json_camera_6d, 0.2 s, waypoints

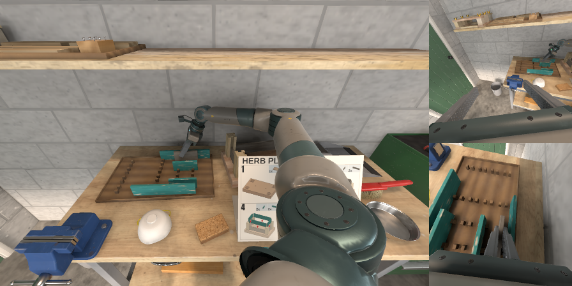R -172 56 856, -48 73 48, -6 -58 82, 11. L -426 162 -71, -35 1 94, 92 -21 34, 128. Base. Head -49 35. Camera 1489, 0 -82 -58
{"right": {"position": [-0.172, 0.056, 0.856], "rotation": [-0.874, -0.365, -0.320, -0.058, -0.576, 0.815], "gripper": 0.011}, "left": {"position": [-0.426, 0.162, -0.071], "rotation": [-0.206, -0.977, -0.061, 0.915, -0.214, 0.342], "gripper": 0.128}, "base": [0.000, 0.000, 0.000], "head": [-0.849, 0.611]}

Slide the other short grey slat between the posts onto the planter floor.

{"right": {"position": [-0.168, 0.013, 0.824], "rotation": [-0.875, -0.364, -0.320, -0.059, -0.576, 0.815], "gripper": 0.000}, "left": {"position": [-0.426, 0.162, -0.071], "rotation": [-0.206, -0.977, -0.062, 0.915, -0.215, 0.341], "gripper": 0.128}, "base": [0.000, 0.000, 0.000], "head": [-0.847, 0.611]}
